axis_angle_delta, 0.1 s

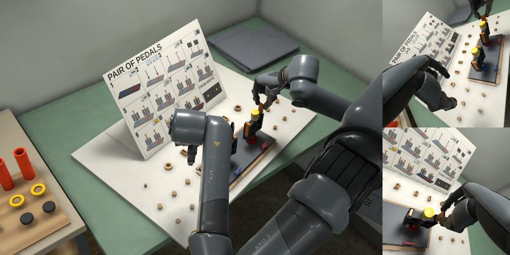R 443 -150 173, 4 1 -100, 96 -29 4, 3, tips 16 33 123, 25 60 124, 6 45 63, -14 42 56. L 457 177 216, 0 0 -100, -73 68 0, 31, tips 16 -14 123, 26 -79 125, 6 -43 75, -13 -40 67. Base. Camera -33 740 1045, 46 -54 -71, -75 -66 0

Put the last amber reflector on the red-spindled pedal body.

right position: 0.0 0.0 -1.3; rotation: -0.01 -0.02 -1.00 0.9; gripper: 0.0; thumb: 0.1 0.7 -0.2; index: -0.1 -0.7 -0.3; middle: 0.0 0.0 0.0; ring: 0.0 0.0 0.1
left position: 0.0 0.0 0.0; thumb: 0.0 0.0 0.0; index: 0.0 0.0 0.0; middle: 0.0 0.0 0.0; ring: 0.0 0.0 -0.1
